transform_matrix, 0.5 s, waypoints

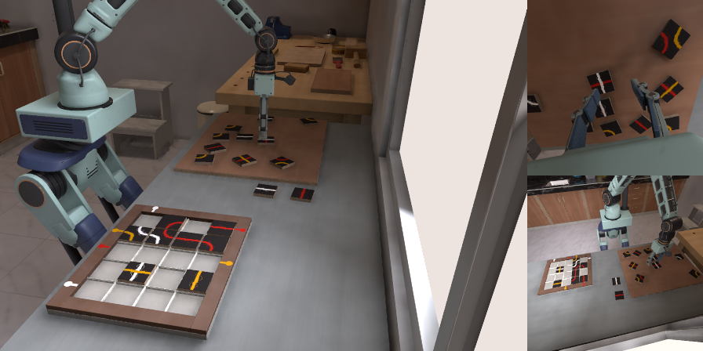R 512 206 73, -1 0 -100, 17 -99 0, 70. Base. Camera 761 -1087 573, -17 88 -45, 98 19 2
matrix: 0.986 0.169 -0.009 0.512 0.169 -0.986 -0.003 0.206 -0.010 0.001 -1.000 0.073; gripper: 0.070
base: 0.000 0.000 0.000

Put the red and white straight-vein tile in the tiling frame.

matrix: 0.983 0.185 -0.002 0.516 0.185 -0.983 0.000 0.240 -0.002 0.000 -1.000 0.056
